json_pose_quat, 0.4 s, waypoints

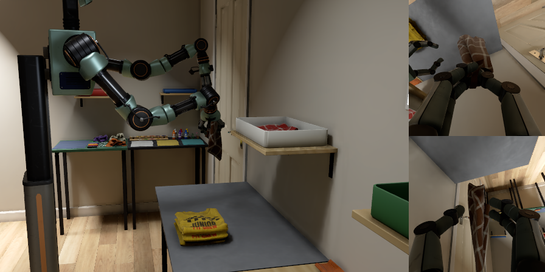R 654 -85 1130, 31 59 -74, -89 46 0, 40, tips 0 -29 145, 12 28 146, -12 28 146. L 701 55 1302, 19 -6 -98, 61 79 7, 0, tips 0 4 145, 12 -6 148, -12 -3 147. Base. Camera -34 -1642 1413, 38 91 -18, 92 -38 1
{"right": {"position": [0.654, -0.085, 1.130], "rotation": [0.308, -0.484, 0.798, 0.184], "gripper": 0.040, "thumb": [0.000, -0.029, 0.145], "index": [0.012, 0.028, 0.146], "middle": [-0.012, 0.028, 0.146]}, "left": {"position": [0.701, 0.055, 1.302], "rotation": [0.100, 0.322, 0.941, 0.002], "gripper": 0.000, "thumb": [0.000, 0.004, 0.145], "index": [0.012, -0.006, 0.148], "middle": [-0.012, -0.003, 0.147]}, "base": [0.000, 0.000, 0.000]}

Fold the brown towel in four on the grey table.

{"right": {"position": [0.654, -0.079, 1.132], "rotation": [0.306, -0.480, 0.802, 0.182], "gripper": 0.041, "index": [0.012, 0.029, 0.146]}, "left": {"position": [0.702, 0.055, 1.303], "rotation": [0.101, 0.197, 0.975, -0.011], "thumb": [0.000, -0.021, 0.129], "index": [0.012, 0.017, 0.135], "middle": [-0.012, 0.017, 0.135]}}
